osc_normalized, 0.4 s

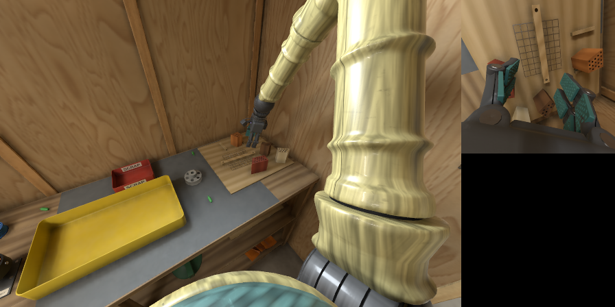R 692 -520 183, 26 2 -96, 83 -52 22, 71. Base. Head -31 39. Camera 123 -45 682, 66 -40 -63, -52 -85 0

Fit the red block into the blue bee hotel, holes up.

[-0.284, -0.083, -0.081, -0.071, 0.243, 0.336, -0.26, 0.000, 0.000, 0.000, 0.000, 0.000]
